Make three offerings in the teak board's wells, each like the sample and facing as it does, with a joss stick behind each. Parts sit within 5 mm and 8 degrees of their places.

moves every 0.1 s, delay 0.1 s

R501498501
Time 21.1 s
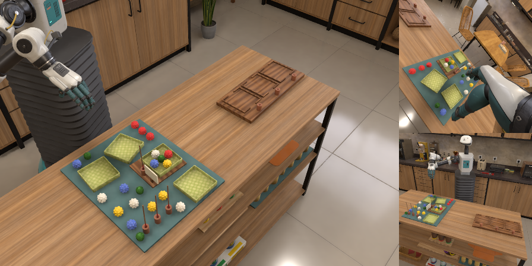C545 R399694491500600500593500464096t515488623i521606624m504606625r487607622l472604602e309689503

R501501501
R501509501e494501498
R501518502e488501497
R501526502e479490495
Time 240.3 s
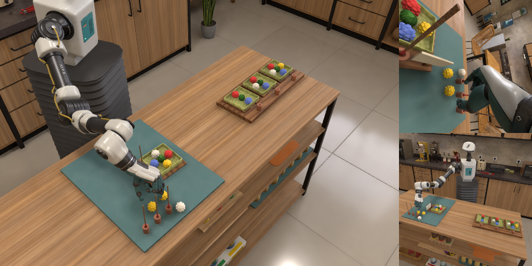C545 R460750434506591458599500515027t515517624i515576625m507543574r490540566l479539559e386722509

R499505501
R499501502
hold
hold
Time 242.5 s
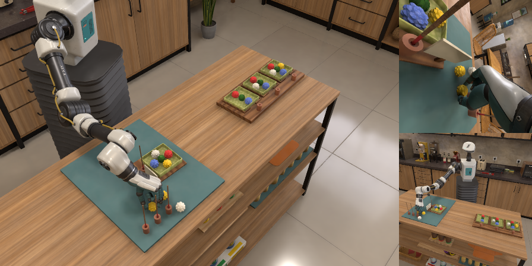C545 R460761433507591458599499515015t515526625i515568625m507543574r490540566l479539559e385725510

R499492502t500507498i501492498l501500497
R499484502500501500500i501493499m500500497r500500497
R500474505500503500500m500500497r500500497l501501498
R502467508500505500500m500500497l500500498
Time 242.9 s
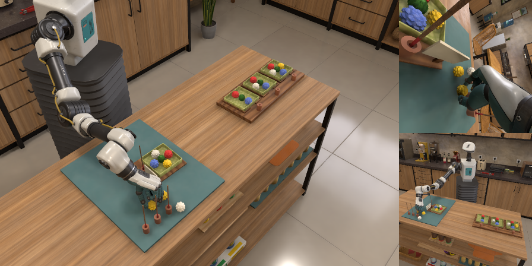C545 R460759433507591458599500515013t515527624i515566625m507543571r490540563l479539556e385725510

R505463515500509500500t501506499m500500497r500500497l500500498
R508464522500514500500
R510465528500518500500m500500497r500501498l500501499
R511467530500520500500
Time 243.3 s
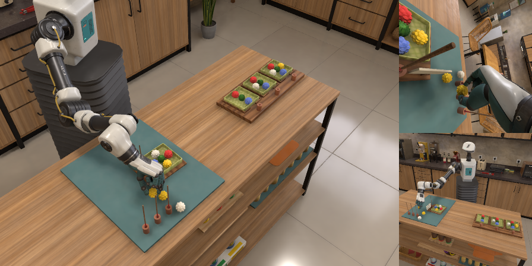C545 R462746439501591458600500502012t515528624i515566625m507543567r490540559l479539554e386726511

R511472531500520500500
R511479530500520500500t501506499m500501499r499501499l500501499
R511488530500520501500
R511495530500520501500
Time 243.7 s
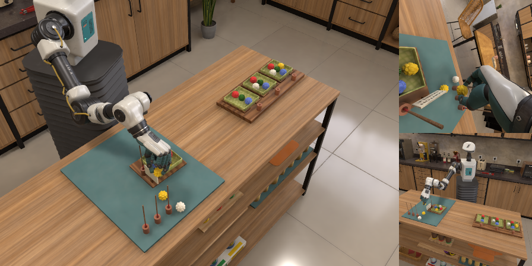C545 R466735451490591459597499474011t515528624i515565625m507544565r490541558l479540553e396729520

R511501531500521501500
R510504530499521500500
R510506530499520500500
R510507530500520501500
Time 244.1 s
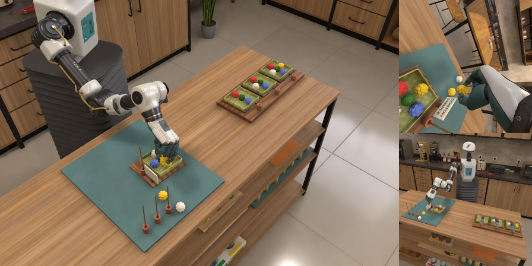C545 R470735463478591464585500447011t515528624i515565625m507544564r490542558l478541552e407732532

R511506529500520501500
R511508529500520501500
R511509529500520500500
R510509530500521500500
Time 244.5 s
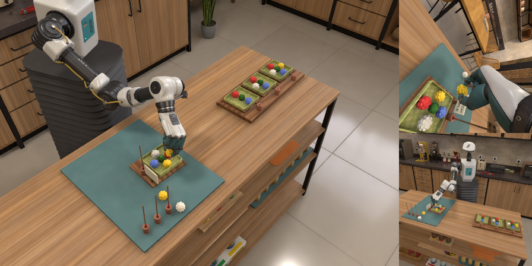C545 R475739475468591472566500425011t515529624i515565625m507544564r490542558l478541552e415731544

R509509528500520500500
R509509526500518500500
R507507521500514500500i500494498r500501499
R505504516500511500500
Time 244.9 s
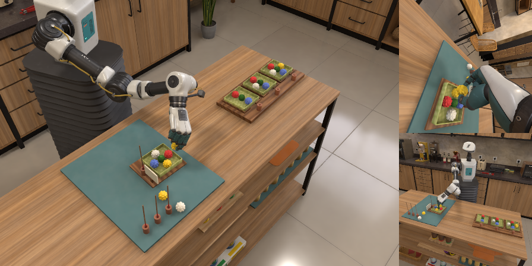C545 R479743487462591483542500409011t515529624i516565625m507544564r490542558l478541552e421727552

R502502509
R500500504500502500500
R499498501
hold
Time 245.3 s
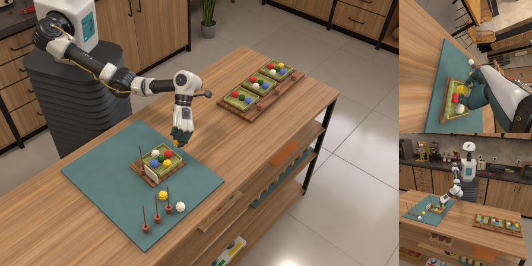C545 R480745491460591486533500406011t515528624i515565625m507544564r490543557l478541552e423725555

hold
hold
hold
R499499501
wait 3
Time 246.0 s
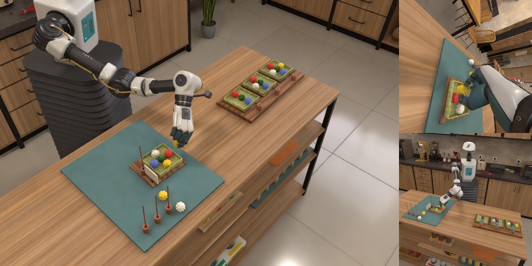C545 R480745491460591487533500406011t515528624i515565624m507544564r490543557l478541552e423725555

hold
B504504507
Rt499506499 B512512520
B520521535
B528530547
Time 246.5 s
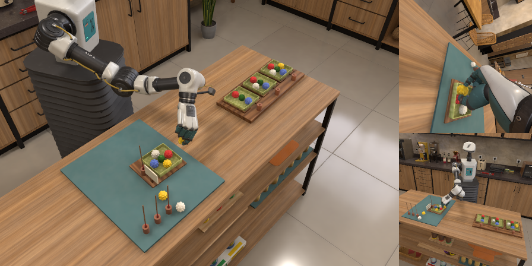C545 R487745497461591485536500407011t515528624i515565624m507544564r490543557l478541552e427725557

B533536558
B538542566
B540544571
B541546573
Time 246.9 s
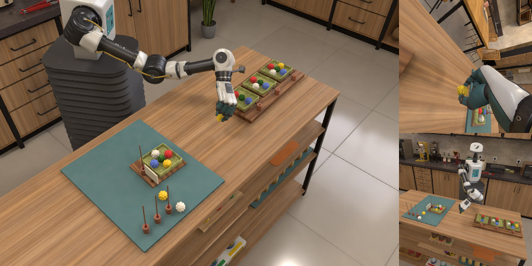C545 R527746531464591479552501414011t514529624i515565624m507544564r490543557l478541552e454725578

B539545572
B537542566
B534537560
Rt502506498i501495499 B528530549
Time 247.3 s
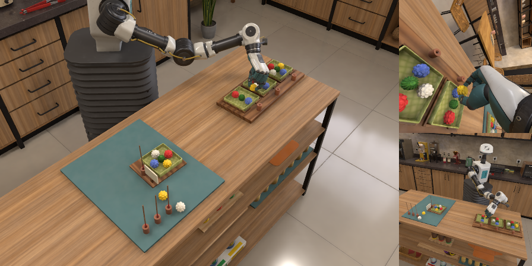C545 R562745579469591472568500427011t514529624i515565624m507544564r490543557l478541552e482725610

R499498499 B520521535
R497497497 B512513522
hold
hold
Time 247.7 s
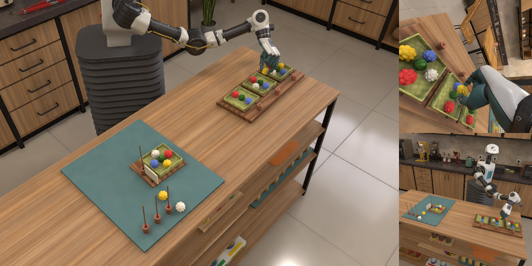C545 R575745603472591469575500433011t515529624i515565625m507544564r490543557l478541552e494725630

hold
hold
hold
hold
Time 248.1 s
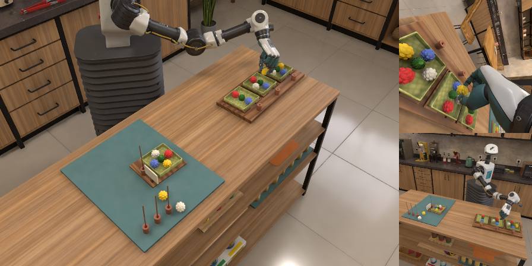C545 R575745602472591469574500433011t515529624i515565625m507544564r490543557l478541552e494725630

hold
hold
hold
R500507504500499500500
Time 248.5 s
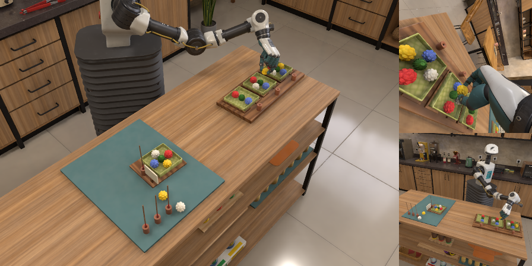C545 R575745602472591469574500433011t515529624i515565625m507544564r490543557l478541552e494725631

R501517507
R501522507499499500500
R500520503
R499516501
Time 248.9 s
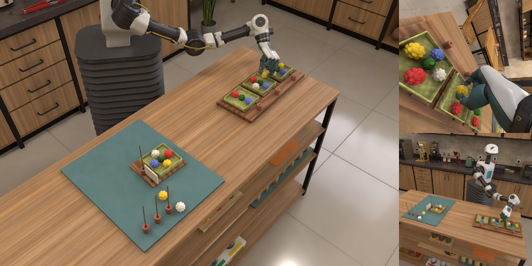C545 R576752604472591468575500434011t515529624i515565625m507544564r490543557l478541552e493726631

R498510500
R499505501
R499503501
hold
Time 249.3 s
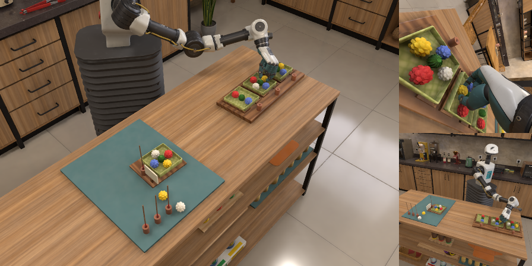C545 R576757604472590468575500434011t515529624i515565625m507544564r490543557l478541552e492728631

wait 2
Rt500504499i501495499
R499499501t500501500i500498500
Rt500499500i500501500
Rt500497500i500503500
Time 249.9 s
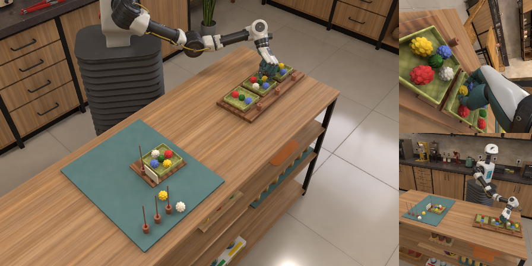C545 R576758604472591468575500434011t515528624i515565625m507544564r490543557l478541552e492728631

R498495501t500495500i500505500
R498490501t500491500i500509500m500499504r500500502l500499502
R499484501m500499507r500497504l501498503
R499479500m500499507r500498506l500499505
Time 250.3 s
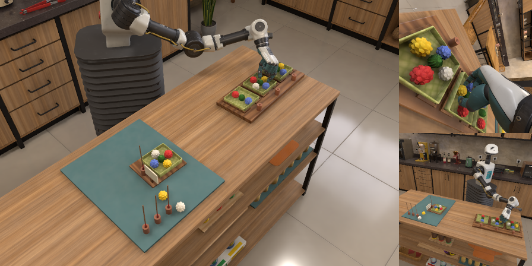C545 R576757604472591468575500434020t515523624i515571625m507544565r490543558l478541553e492728631

R499477500m499500505
R499478500m499500503r500500504l500500503
R498486501t500499501
Rm500500501r500500502l501500502
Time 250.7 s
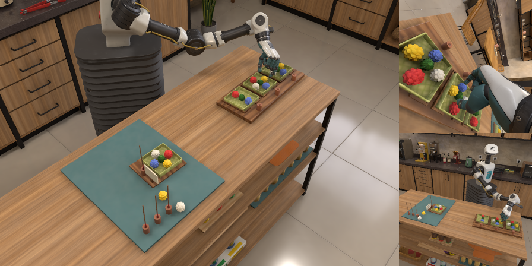C545 R576749604472591468575500434026t515518624i515576625m506543573r490540564l478539558e494726631

hold
hold
B498498497
B492492489
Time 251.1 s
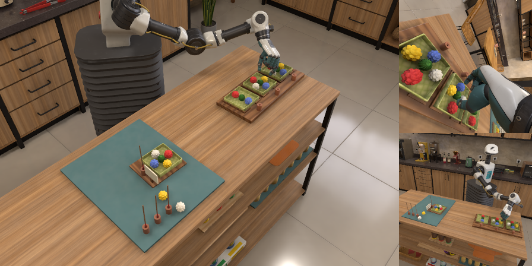C545 R576748604472591468575500434027t515517625i515576625m506543574r490540566l479539560e494725632

B484484477
B475477465
B469472456
B465469451
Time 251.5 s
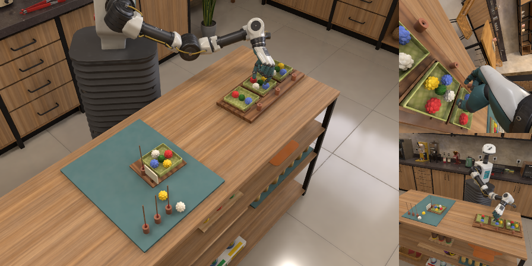C545 R565748584470590470570500429027t515517625i515576625m506543574r490540566l479539560e487726620

B465469451
B467471455
B473475462
B480481471
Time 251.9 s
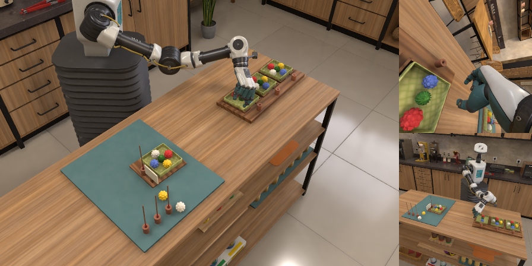C545 R540747548466591475560500420027t515517625i515576625m506543574r490540566l479539560e468725595

R501498502500500500500 B488489482
hold
hold
hold
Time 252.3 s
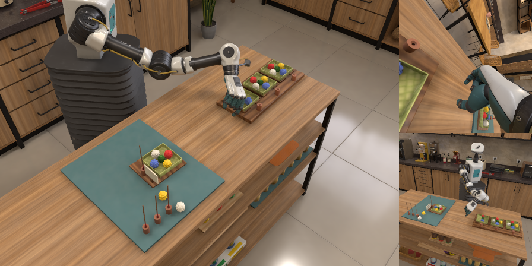C545 R531747538465591477556500417027t515517625i515576625m506543574r490540566l479539560e460725585

hold
hold
hold
hold
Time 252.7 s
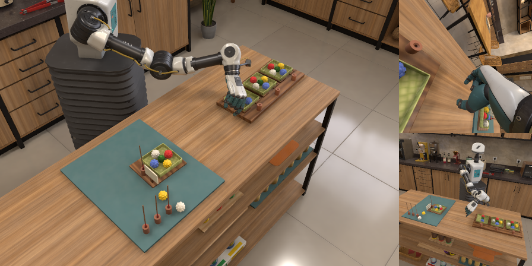C545 R532747538465591476556500417027t515517625i515576625m506543574r490540566l479539560e460725585

R500498502
hold
hold
R494496490500499500500
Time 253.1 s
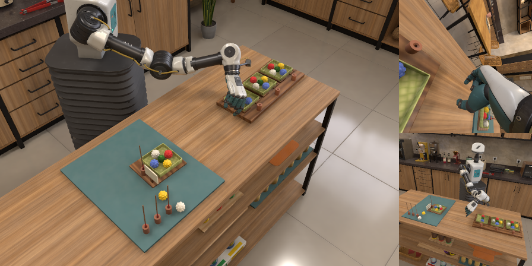C545 R532747538465591476556500417027t515517625i515576625m506543574r490540566l479539560e460725585

R488494478500497500500
R482493465500496500500
R479492458500495500500
R476491452500494500500
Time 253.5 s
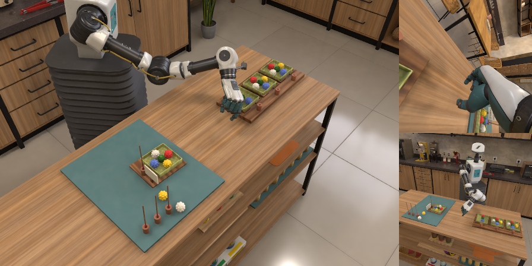C545 R527746528466591475559500420027t515517625i515576625m506543574r490540566l479539560e458728580

R475491449500494500500
R475492449500494500500
R475492448499494500500
R475494449499494500500
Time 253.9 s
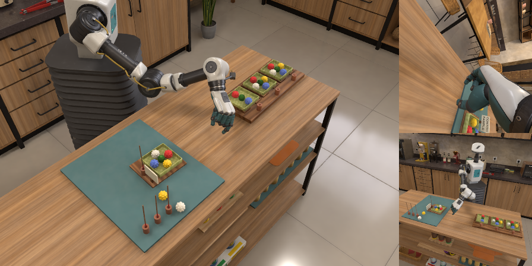C545 R517743506468591472566501425027t515517625i515576625m506543574r490540566l479539560e451733565

R474495449500494500500
R475497449500494499500
R474499448500494499500
R474500448500494500500
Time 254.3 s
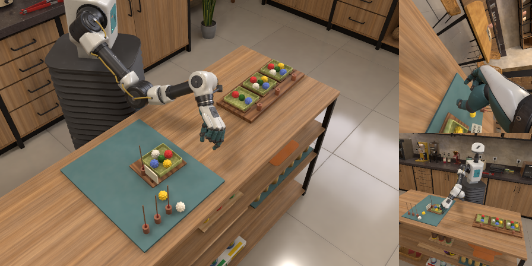C545 R507742484471591469573500431027t515517625i515576625m506543574r490540566l479539560e441734547

R475501449500494500500
R475503448499493500500
R474505448499493500500
R475506449500494499500
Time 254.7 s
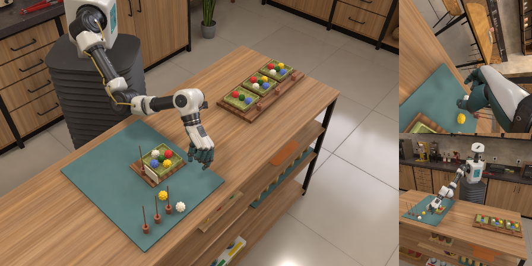C545 R497744462474591467579501439027t515517625i515576625m506543574r490540566l479539560e428730532

R475506450500494499500
R477506454499494499500
R479507459499495500500
R484509470500497500500
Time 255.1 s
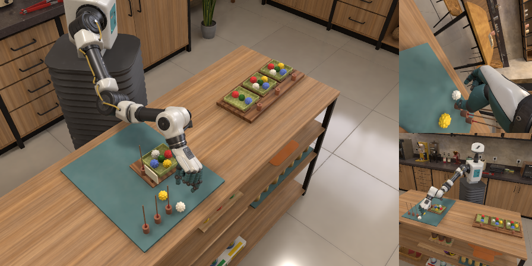C545 R487748441477591465584500445027t515517625i515576625m506543574r490540566l479539560e419723522

R489510480500498500500
R494509490
R497505497499499499500
hold
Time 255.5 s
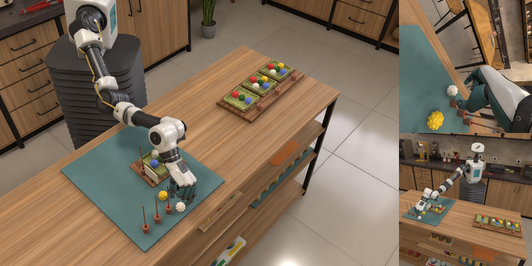C545 R484752433478591465585501448027t515517625i515576625m506543574r490540566l479539560e420719520

hold
hold
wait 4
R498512502t500506500i500496501
R498524503500500501500
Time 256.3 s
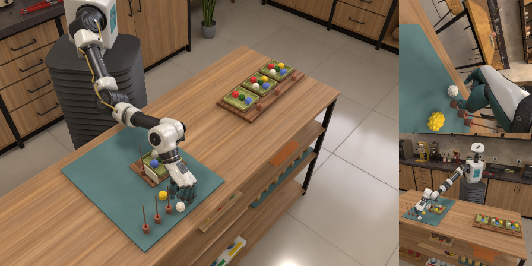C545 R484753433478591464585500448027t515517625i515576625m506543574r490540566l479539560e419720520

R498524503t500506500i500496500
R499511502t500505500i500493500
Rt500505500
Rt500505500i500494500
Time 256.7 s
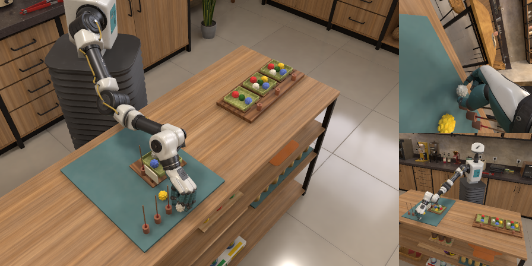C545 R484761433477591464585501448018t515524625i516571626m506543574r490540566l479539560e420722521

Rt500502499i500497499
R499498501t500506498i500493498m500500499r500500499l500500499
Rt501508498i501491498m500500497r500500497l500500497
R499498502i501492498
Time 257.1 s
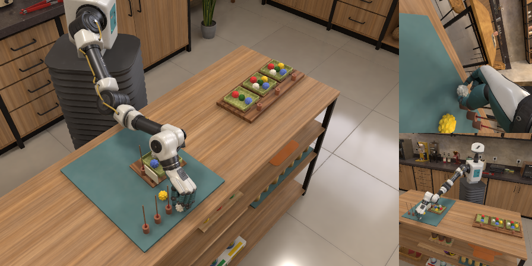C545 R484762433478591464585501448014t515526624i515567626m506543574r490540566l479539559e420722521

R498497502m500500497r500500497l501500497
R498492502m500500497r500500497
R499485503m500500497l501501498
R502478509m500500497r500500497l500501498
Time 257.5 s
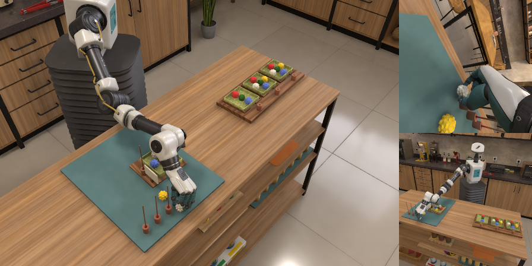C545 R484761433477591464585501448013t515526624i516566625m506543570r490540562l479539556e420722521

R505474517
R511477531500501500500m500500497r500501498l500501498
R517483542500502500500
R521488551500502500500
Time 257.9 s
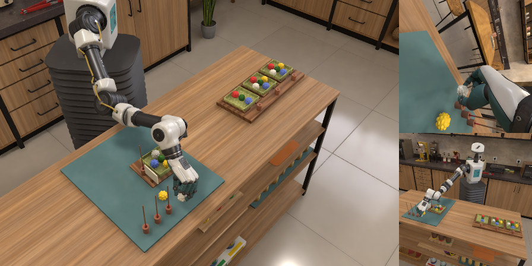C545 R486752439477591464585500448013t515526624i516566625m506543566r490541559l479541553e417723521

R522488553500502500500m500501499r500501499
R522489554500502500500
R522489554500502500500
R521489554500502500500
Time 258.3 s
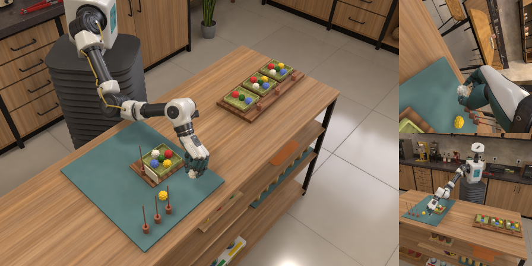C545 R496748461477590464584500445014t515526624i516566625m506544564r490542558l479541553e421730528

R522490553500502500500
R522492554501502500500
R522492553501502500500
R522493553500502500500
